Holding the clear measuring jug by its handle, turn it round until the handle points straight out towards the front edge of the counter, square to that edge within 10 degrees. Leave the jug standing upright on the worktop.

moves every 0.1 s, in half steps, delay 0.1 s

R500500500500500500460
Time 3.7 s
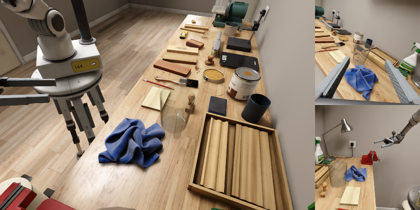C544 R440562330594517529533478408080e374494374

R507502502500500504460
R520506503498500511460
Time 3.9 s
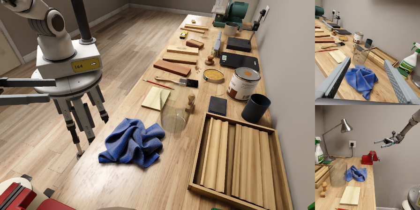C544 R440563330594518529533479408062e375493374

R541512506497500520470
R562518506495502532500
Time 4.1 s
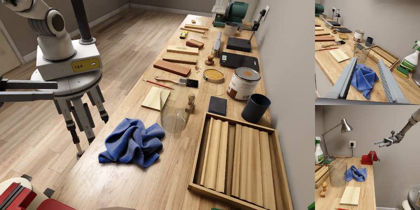C544 R443564331593524529534480408033e377492376

R578524508494504539500
R587524509493506542500
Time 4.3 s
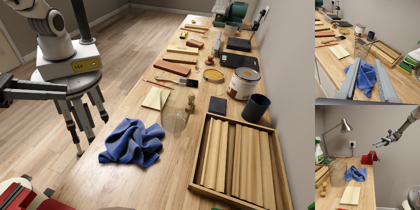C544 R453567332588540527536483408032e383489379

R592526509493508542500
R597526507494510541500
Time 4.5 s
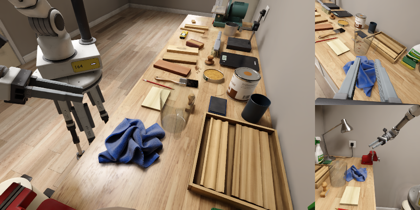C544 R462569332582553524536487407032e389486382

R604528509494514539500
R605530506495518536500
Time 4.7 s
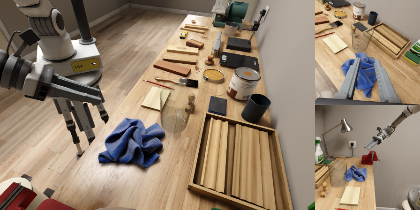C544 R470571333577561521534489406032e396484385

R608530507498524533500
R612532506503528529500
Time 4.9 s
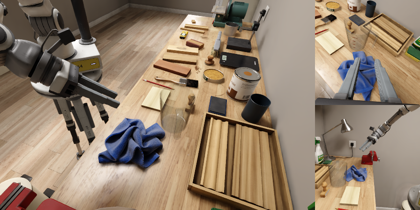C544 R481574333570570515528492404032e402484387

R610536507507532523500
R600540504510536515500
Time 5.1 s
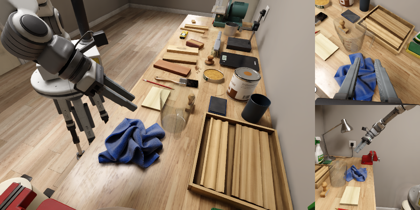C544 R492578334565575509518496402032e410485388

R576536503512534508500
R552528501510526503500
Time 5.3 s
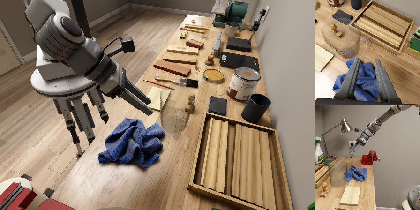C544 R502582334563577504504502400032e416487388

R528516500506514500500
R511506500504506499500
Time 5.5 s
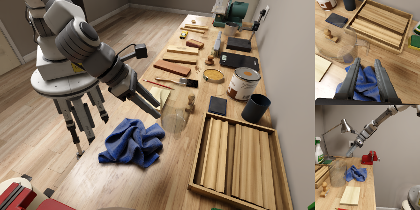C544 R504584334563577503501503400032e418488388

hold
hold
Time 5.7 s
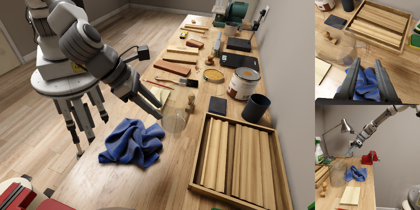C544 R504584334564577503500504400032e418488387

R509514501
R520530503
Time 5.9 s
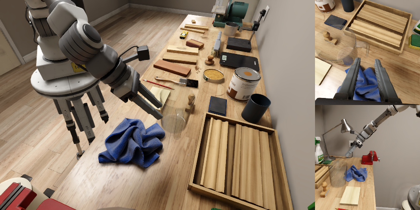C544 R505584334564577503500504400032e418488387

R541556506
R556572506
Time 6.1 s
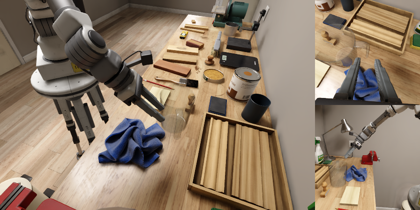C544 R508589335564577503500504400032e421491385

R562578504
R557572504
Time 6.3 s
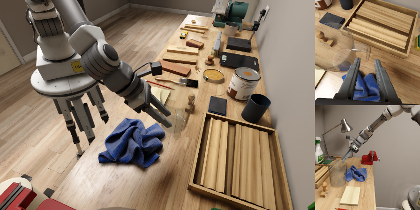C544 R516599335564577503500504400032e426497381

R546556503
R535542501498500501490
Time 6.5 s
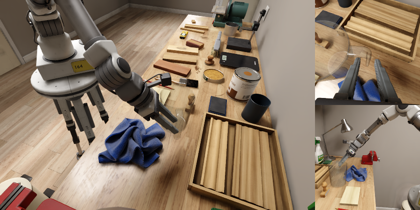C544 R519604335564577503500504400032e430502379

R522524500
R511514500
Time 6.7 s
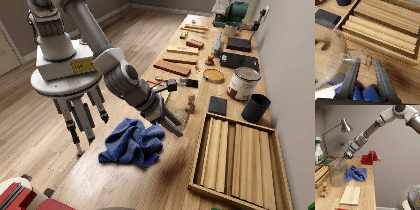C544 R522607336563577503500504400022e432504378

R504506500
hold
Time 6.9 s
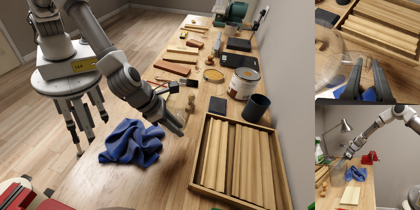C544 R523607335563577503500503400022e432505378

R500500500
R500500500500500500478
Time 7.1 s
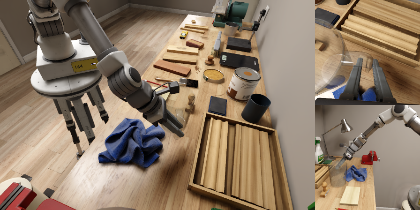C544 R523607336563577503500503400015e432505378

hold
R500500500
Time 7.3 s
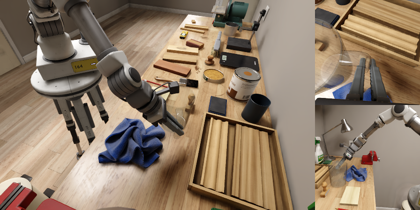C544 R523607336563577503500503400010e432505378

hold
R500498500
R500490500
R500482500
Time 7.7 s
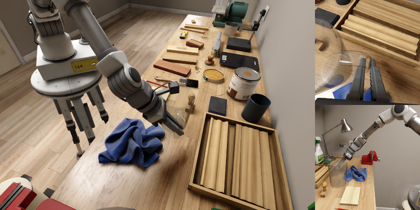C544 R523607335563577503500503400010e432504378

R500484500
R500492500
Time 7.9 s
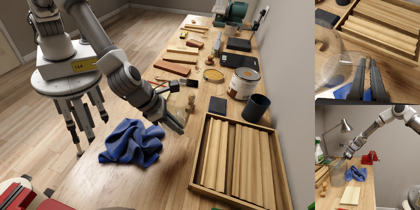C544 R523605336563577502500503400010e432503379

R500496500502500499500
hold
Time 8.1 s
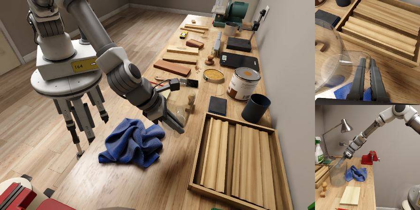C544 R523605336563577503500503400010e432503379

hold
R496500500502504499500
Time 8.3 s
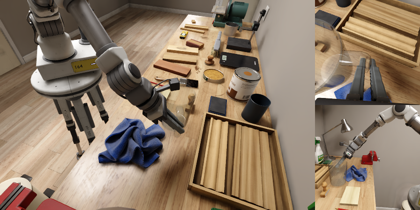C544 R523605336563577503500503400010e432503379

R491498499502510499500
R485498499502520499500
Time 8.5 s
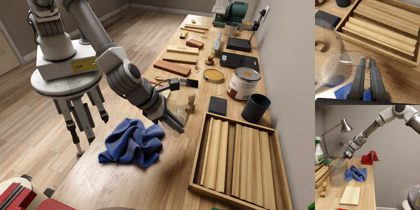C544 R522605335564577502498504400010e431502379

R477496501500528500500
R470498501500536500500
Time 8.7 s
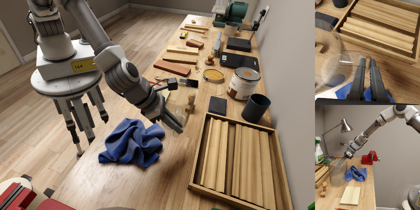C544 R520604335564577495488504401010e430500380

R467496502501540502500
R465496505503542501500
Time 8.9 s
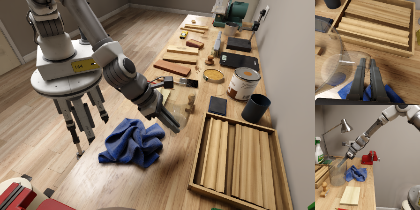C544 R518604335563577488478503403010e427497382

R465498509502542499500
R463500510502542499500
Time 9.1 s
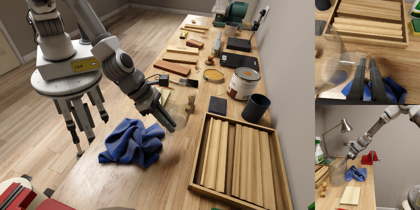C544 R514604336560577480464504407010e424495383

R465500514503540501500e441500465
R467496515501540502500e462500480
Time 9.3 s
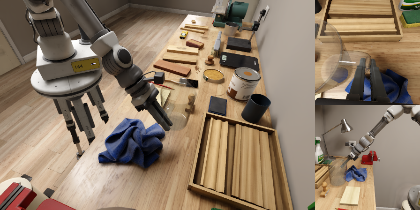C544 R511604337557577471450504413010e418495379

R470496518500540500500e483496496
R471498520499542498500e501492508
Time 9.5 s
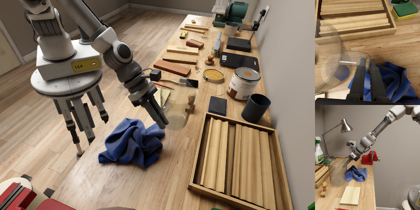C544 R507604339552578463439503421010e415494378

R474498521502542499500e512492515
R475498525502542499500e519492521
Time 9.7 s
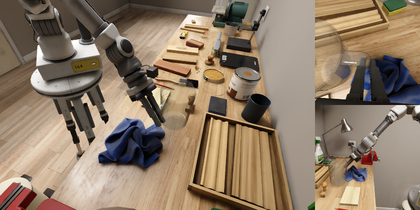C544 R504603341545577455426504433010e416493379

R475500525500542500500e523494521
R477500528500542500500
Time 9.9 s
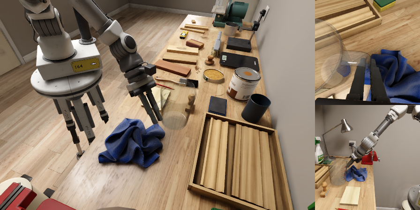C544 R502603343539577450419504442010e419493382

R481500529500540500500
R484500530502540499500
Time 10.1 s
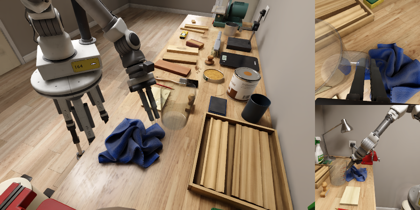C544 R500603346531577445411504455010e422492384

R484502532502542499500
R487502533502542499500
